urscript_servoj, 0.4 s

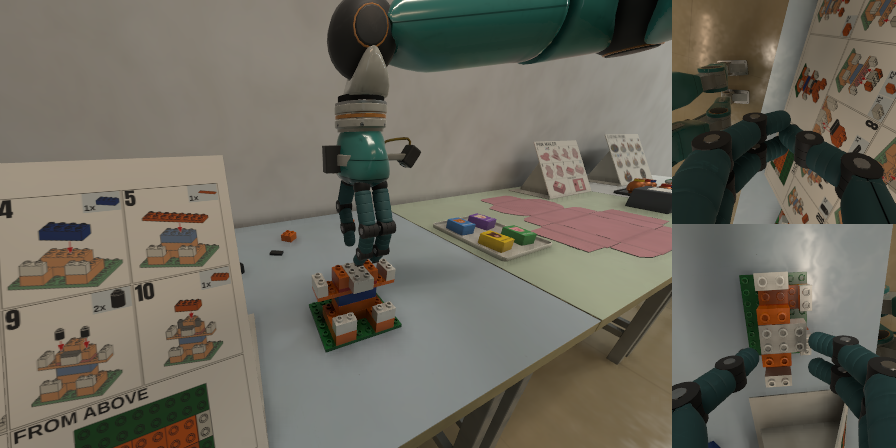R joints 74 76 -67 120 90 -83 -102, 382 -256 142, -4 1 -100, -95 30 4, 39, tips 0 -29 147, 12 27 148, -12 27 148. L joints 129 63 -116 124 -68 60 70, 360 152 217, -1 0 -100, 100 -4 -1, 0, tips 0 5 144, 12 -3 146, -12 -3 146. Torso joints 480. Base. Head -38 23. Camera 181 -57 291, 72 -57 -39, -62 -78 0
servoj([1.2914, 1.3223, -1.1722, 2.0883, 1.5767, -1.4567, -1.7838]) # right
rq_move(176) # right
set_thumb([0.000, -0.029, 0.147]) # right
set_index([0.012, 0.027, 0.148]) # right
set_middle([-0.012, 0.027, 0.148]) # right
servoj([2.2487, 1.0988, -2.0224, 2.1644, -1.1923, 1.0490, 1.2154]) # left
rq_move(255) # left
set_thumb([0.000, 0.005, 0.144]) # left
set_index([0.012, -0.003, 0.146]) # left
set_middle([-0.012, -0.003, 0.146]) # left
set_torso([0.480])
set_base([0.000, 0.000, 0.0000])
set_head([-0.6686, 0.3994])

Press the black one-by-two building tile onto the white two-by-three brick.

rq_move(0) # right
set_thumb([0.000, -0.074, 0.146]) # right
set_index([0.012, 0.073, 0.147]) # right
set_middle([-0.012, 0.074, 0.147]) # right
rq_move(254) # left
set_thumb([0.000, 0.004, 0.144]) # left
set_index([0.012, -0.002, 0.146]) # left
set_middle([-0.012, -0.002, 0.146]) # left
